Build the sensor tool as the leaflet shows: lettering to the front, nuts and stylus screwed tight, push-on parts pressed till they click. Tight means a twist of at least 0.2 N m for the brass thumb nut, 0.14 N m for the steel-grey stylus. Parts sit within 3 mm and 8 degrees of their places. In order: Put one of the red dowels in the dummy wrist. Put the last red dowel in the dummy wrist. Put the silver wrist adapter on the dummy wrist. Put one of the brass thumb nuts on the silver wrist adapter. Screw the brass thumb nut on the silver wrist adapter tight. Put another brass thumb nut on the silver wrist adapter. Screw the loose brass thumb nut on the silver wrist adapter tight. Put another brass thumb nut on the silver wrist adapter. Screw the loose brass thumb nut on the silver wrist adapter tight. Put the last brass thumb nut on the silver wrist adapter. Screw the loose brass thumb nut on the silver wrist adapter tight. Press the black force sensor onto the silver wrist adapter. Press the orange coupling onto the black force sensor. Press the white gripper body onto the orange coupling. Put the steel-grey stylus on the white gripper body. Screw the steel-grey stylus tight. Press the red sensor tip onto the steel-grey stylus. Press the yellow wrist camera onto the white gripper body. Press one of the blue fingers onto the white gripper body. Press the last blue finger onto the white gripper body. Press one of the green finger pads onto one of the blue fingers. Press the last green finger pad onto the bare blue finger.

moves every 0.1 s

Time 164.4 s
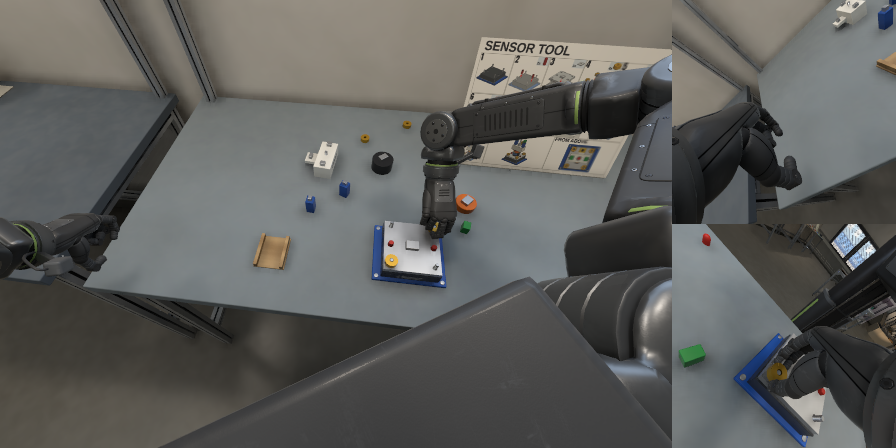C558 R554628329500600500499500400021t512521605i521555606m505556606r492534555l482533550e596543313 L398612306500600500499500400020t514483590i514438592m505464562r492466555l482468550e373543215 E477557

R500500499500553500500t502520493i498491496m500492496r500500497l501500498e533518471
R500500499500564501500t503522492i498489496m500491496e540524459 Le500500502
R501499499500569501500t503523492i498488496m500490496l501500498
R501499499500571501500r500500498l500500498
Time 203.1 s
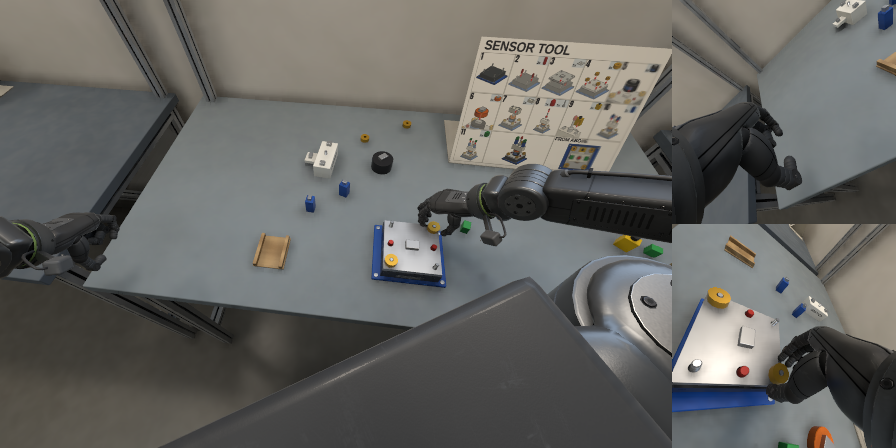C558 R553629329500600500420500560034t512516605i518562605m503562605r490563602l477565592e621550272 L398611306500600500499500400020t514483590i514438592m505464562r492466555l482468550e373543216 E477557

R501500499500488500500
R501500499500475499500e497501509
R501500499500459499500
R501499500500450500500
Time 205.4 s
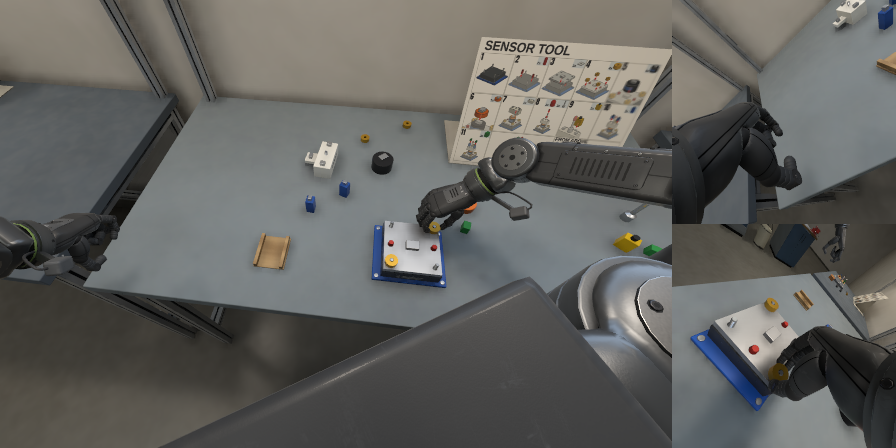C558 R554629329500600500400500494021t513523604i517556605m503556606r489551602l477554592e618551282 L398612306500600500499500400020t514483590i514438592m505464562r491466555l482468550e373543216 E477557

R504499500500530500500t504533484m501489495
R502499500501532500500t504531485i499479492m500486494r500499500l500499500
R502499501501531500500t505529486m500484494e505498481
R501499501501523500500t507529487l500499500
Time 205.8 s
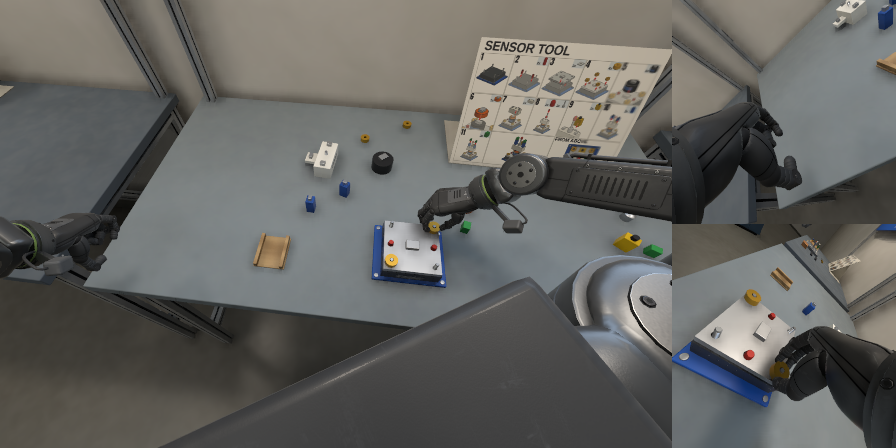C557 R555629329501600499404501527018t509527603i521556605m503558605r489550602l477552592e620550277 L398612306500600500499500400020t514483590i514438592m505464562r491466555l482468550e373543216 E477557

Ri496479492
hold
Rt511529486
hold
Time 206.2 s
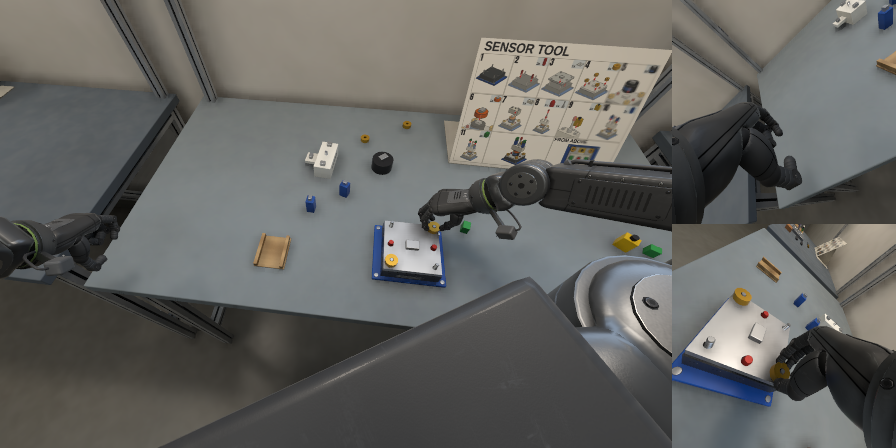C557 R554629329500600499407500537018t508526603i518556605m503557606r489550602l477552592e621550275 L398612306500600500499500400020t514483590i514438592m505464562r491466555l482468550e373543216 E477557

R503499502
R503499502500503500500t512530485
R503500502500512500500
R504500502500521500500
R503499502501521500500t513530485
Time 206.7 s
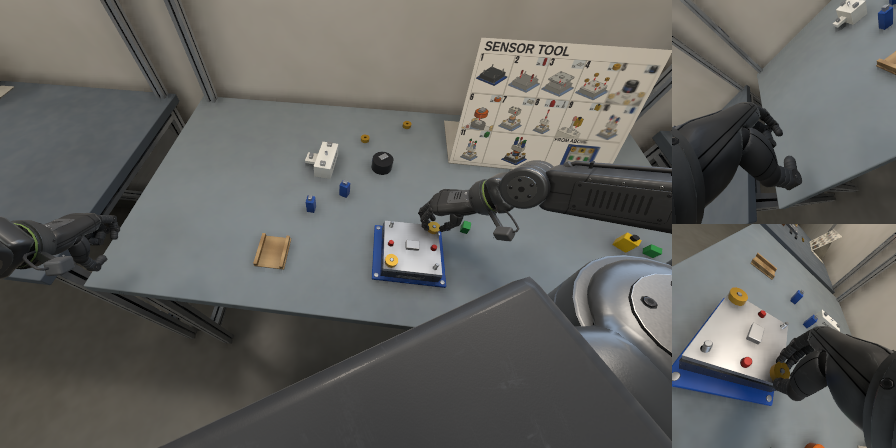C557 R554629329500600499411501545018t508526603i518556605m503558606r489550602l477552592e621550274 L398612306500600500499500400020t514483590i514438592m505464562r491466555l482468550e373543216 E477557

hold
hold
Rt515530485
hold
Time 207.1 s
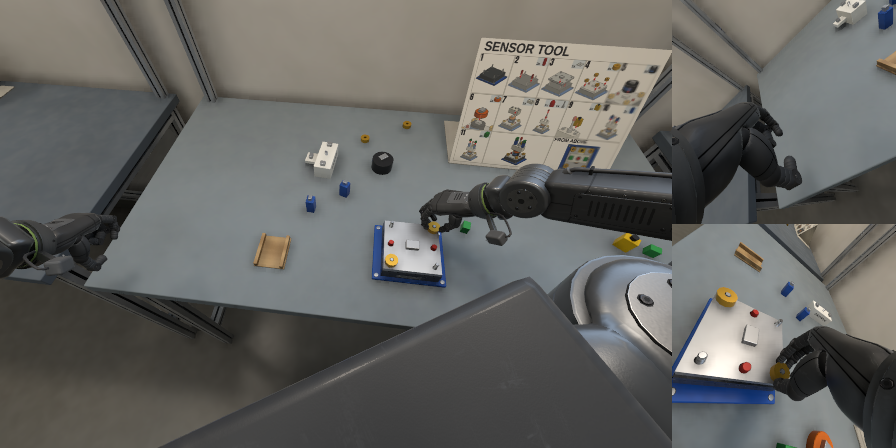C557 R554629329500600500416500554018t508526603i518556605m503558606r489550602l477552592e622550273 L398612306500600500499500400020t514483590i514438592m505464562r491466555l482468550e373543216 E477557

hold
Rt512524491i498484495m500488496
Rt504509498i499494499m500496499
R502500502t499500500i500501500m500501500r500501500l500501500
R499500501t500499500i500501500m500501500r500502500l500502500
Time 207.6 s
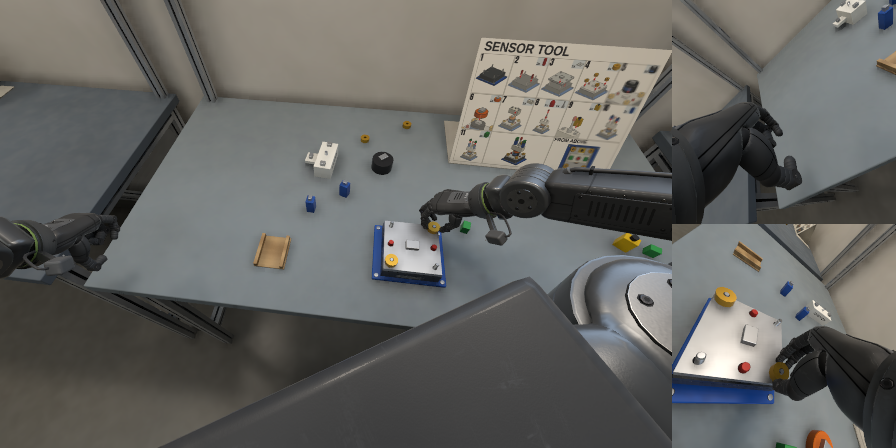C557 R554629329500600500416500555022t508524604i519558606m503559606r489550602l477552592e621550273 L398612306500600500499500400020t514483590i514438592m505464562r492466555l482468550e373543216 E477557

R499500501500500499500t500498500i499501500m500502500r500503500l500503500
Ri500501500m500503500r500503500l500503500
R499499499t501494500i500505500m500506500r500507500l500507500
Rt503492500i500506499m500504499r500509500l500509500
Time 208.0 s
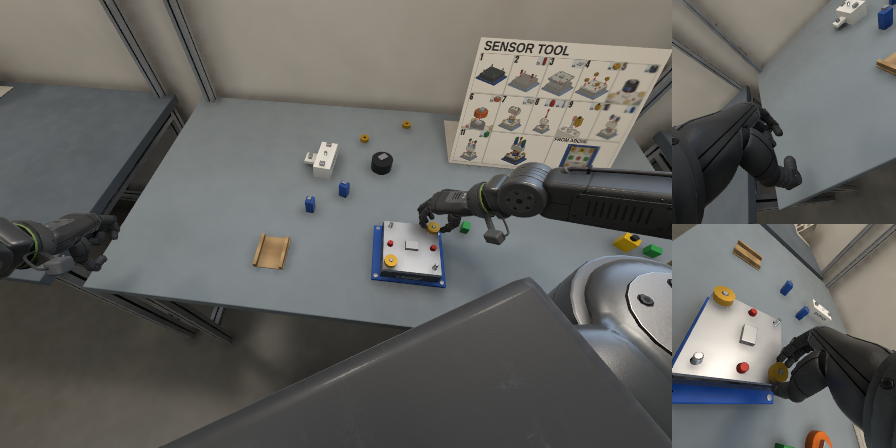C558 R554629329501600500416501555029t508520604i519561606m503563606r489555602l477558592e621550273 L398612306500600500499500400020t514483590i514438592m505464562r492466555l482468550e373543216 E477557

Rt504493500i499504499m500501499r500509500l500508500
Rt503497501i499500500l500505500
hold
Rt501501500m500499500
R500498499t501500500i500501500m500501500r500501500l500502500
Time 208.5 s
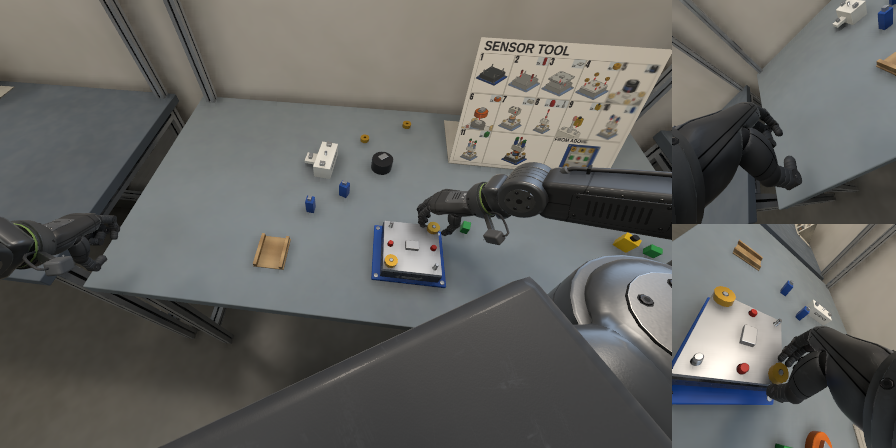C558 R553629329501600500416501555034t512516605i518562605m503563605r489563602l477564592e621550273 L398612306500600500499500400020t514483590i514438592m505464562r491466555l482468550e373543216 E477557

R500490499m500501500
R499481501
R493477512
R486477525500499501500
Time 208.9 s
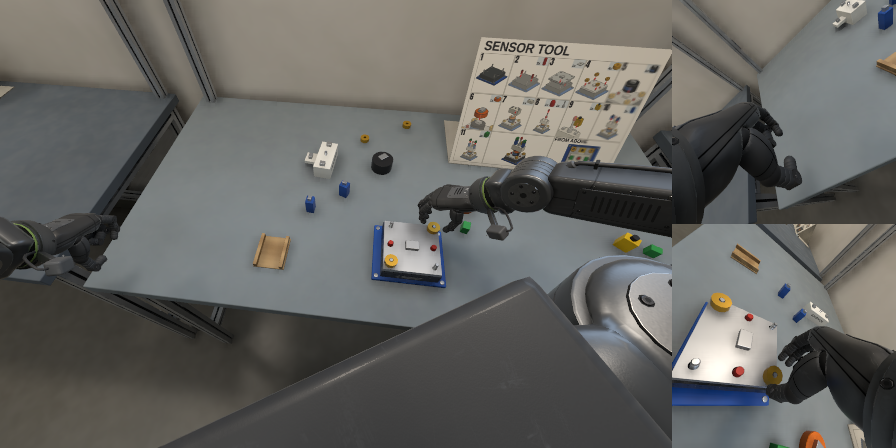C558 R553626329501600500416501555036t513516605i518564605m503564605r489563602l477566592e621549272 L398612306500600500499500400020t514483590i514438592m505464562r492466555l482468550e373543216 E477557

R477481541500498500500
R471485553500497500500
R467488560500497500500
R465490562501497500500
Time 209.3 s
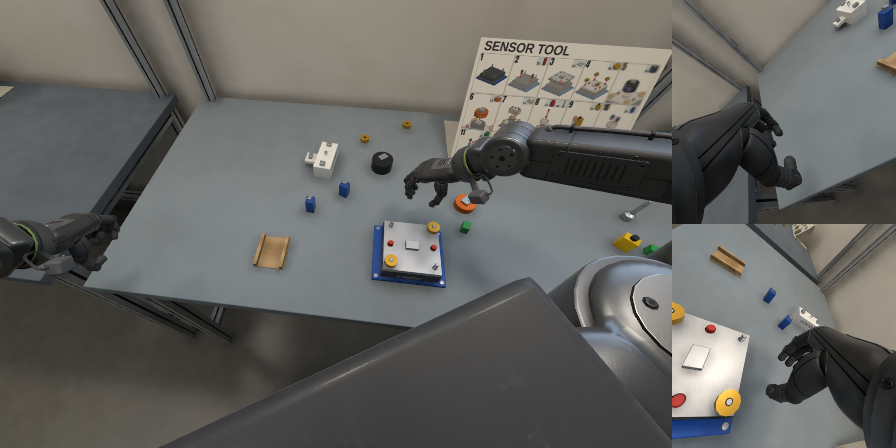C558 R545620345501600499415501552036t513515605i518564605m503564605r489563602l477566592e616550287 L398612306500600500499500400020t514483590i514438592m505464562r492466555l482468550e373543216 E477557

R465491563501497500500
R464492563501497500500e460500558
R464495564501497500500e455500555
R464496565501497500500e449500554
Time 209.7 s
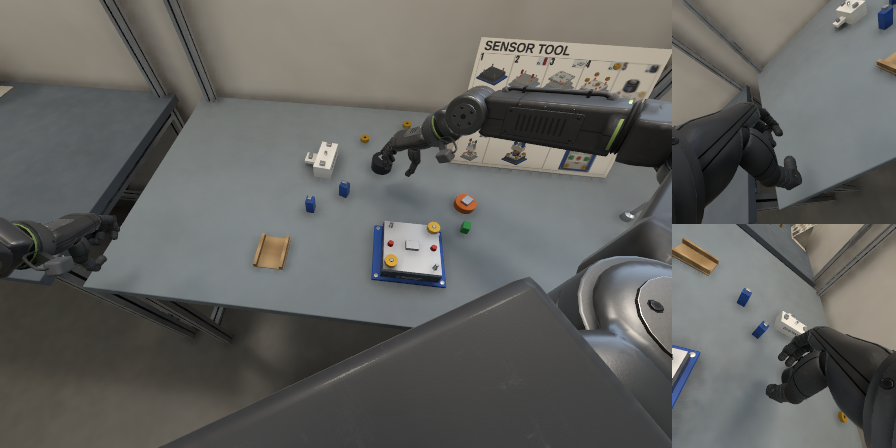C558 R534618364501600498413501549036t513515605i518564605m503564605r489563602l477566592e604551305 L398612306500600500499500400020t514483590i514438592m505464562r491466555l482468550e373543216 E477557

R465499565502497500500
R466501562502497500500
R471506553
R477509541
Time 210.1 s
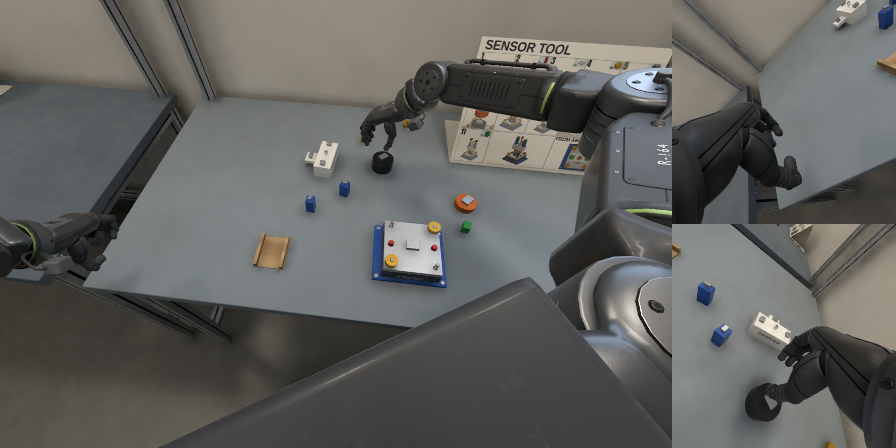C558 R524617384501600499411501546036t513515605i518564605m503564605r489563602l477566592e588552319 L398611305500600500499500400020t514483590i514438592m505464562r491466555l482468550e373543215 E477557

R486509525501499500500
R493505513
hold
hold
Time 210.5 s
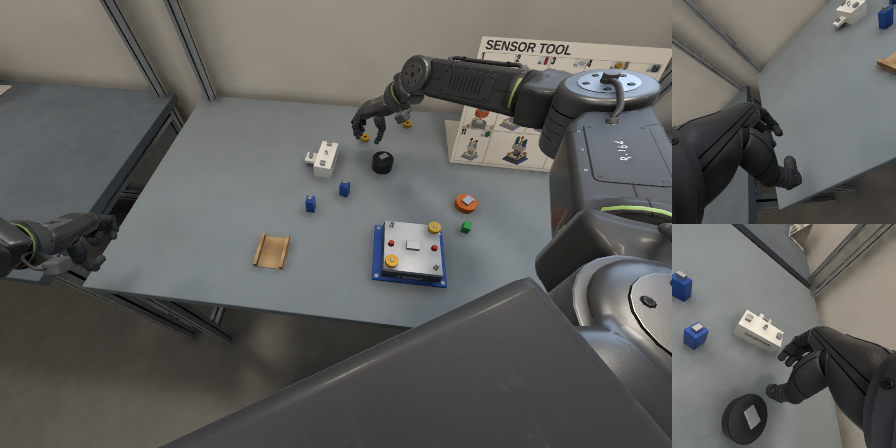C558 R520620391501600499411501545036t513515605i518564605m503564605r489563602l477566592e581555323 L398611305500600500499500400020t514483590i514438592m505464562r492466555l482468550e373543215 E477557

hold
hold
B501500500
B508496500
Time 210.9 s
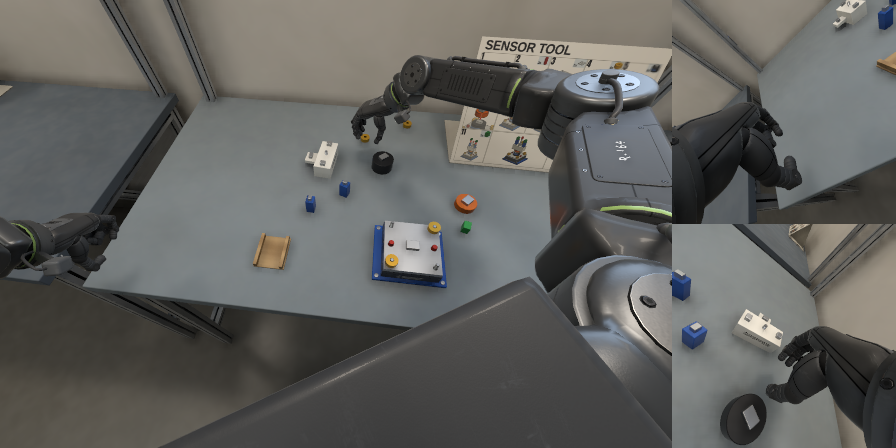C558 R520620391501600499411501545036t513515605i518564605m503564605r489563602l477566592e580555323 L398611305500600500499500400020t514483590i514438592m505464562r491466555l482468550e373543215 E477557

B520489501
B533483501
B541479501
B542478501
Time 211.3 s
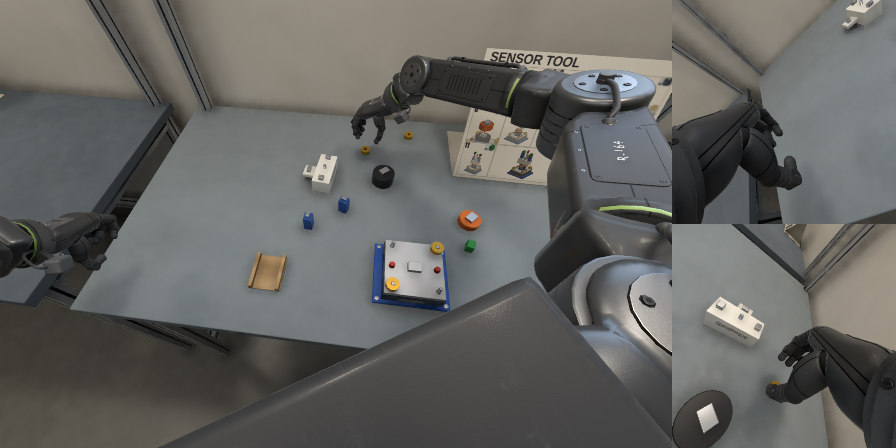C558 R520620391501600499411501546036t513515605i518564605m503564605r489563602l477566592e580555321 L398612306500600500499500400020t514483590i514438592m505464562r491466555l482468550e373543213 E477557

B536481501
B524488501
hold
hold
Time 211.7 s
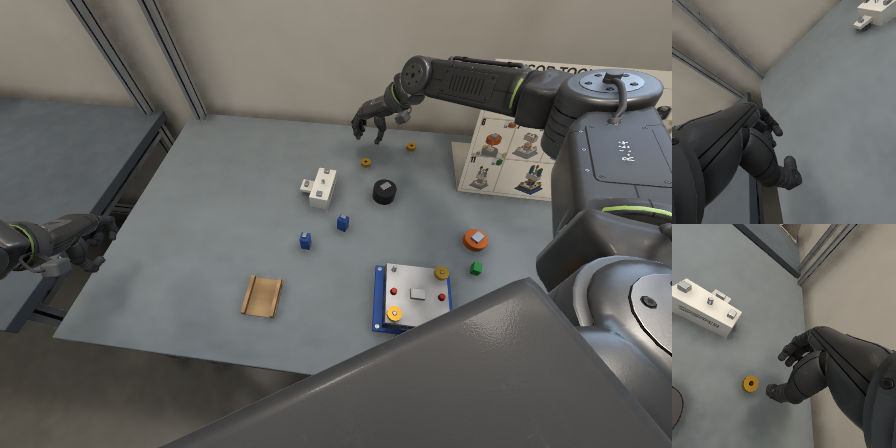C558 R520620390501600499411501545036t513515605i518564605m503564605r489563602l477566592e581555321 L398611304500600500499500400020t514483590i514438592m505464562r491466555l482468550e373543213 E477557

hold
hold
hold
hold
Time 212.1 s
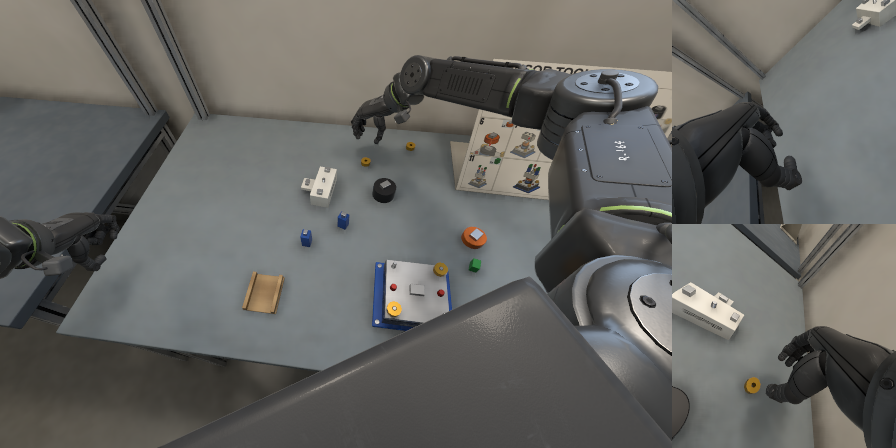C558 R520620391501600500411501546036t513515605i518564605m503564605r489563602l477566592e580555323 L398611306500600500499500400020t514483590i514438592m505464562r491466555l482468550e373543216 E477557

hold
hold
hold
hold
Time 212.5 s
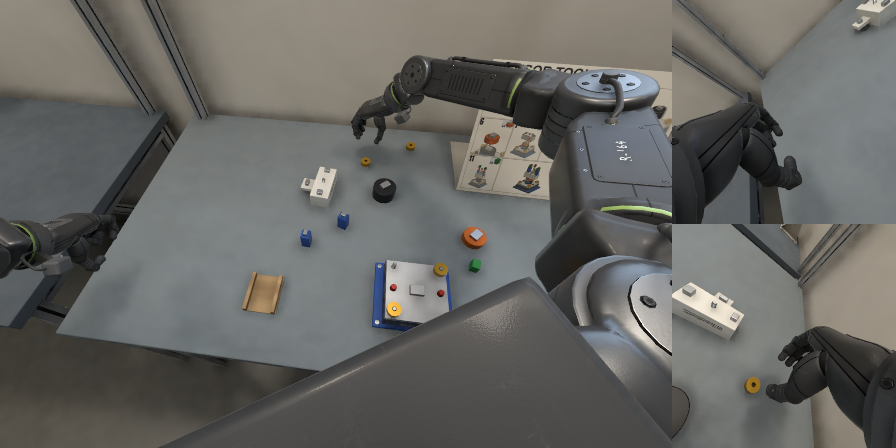C558 R520620391501600500411501546036t513515605i518564605m503564605r489563602l477566592e581555323 L398611305500600500499500400020t514483590i514438592m505464562r491466555l482468550e373543215 E477557

hold
hold
hold
R500509498
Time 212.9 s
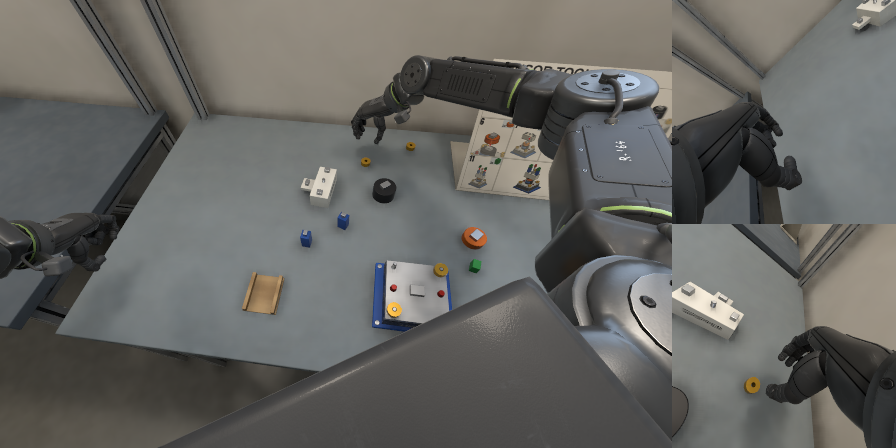C558 R520620391501600500411501545036t513515605i518564605m503564605r489563602l477566592e580555323 L398611305500600500499500400020t514483590i514438592m505464562r491466555l482468550e373543215 E477557

R500519499
R499529499
R499531499501500501500
R500524499
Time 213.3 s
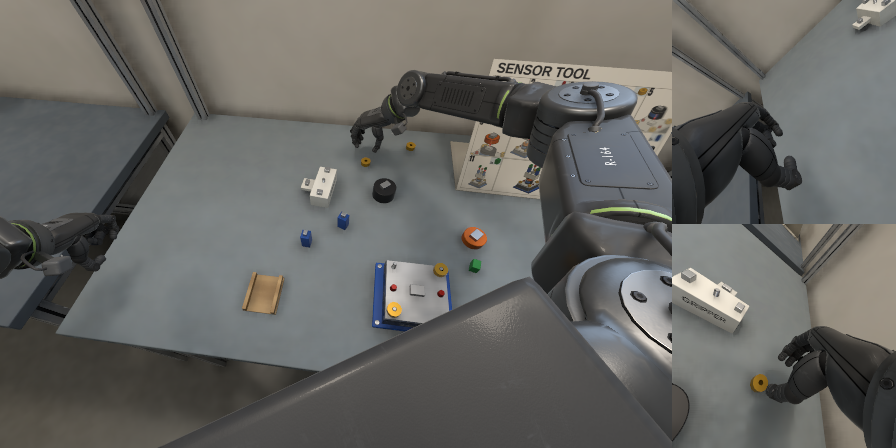C558 R520628391500600500411500545036t513515605i518564605m503564605r489563602l477566592e579559323 L398611305500600500499500400020t514483590i514438592m505464562r492466555l482468550e373543215 E477557

R500514498
hold
hold
R500499499
hold
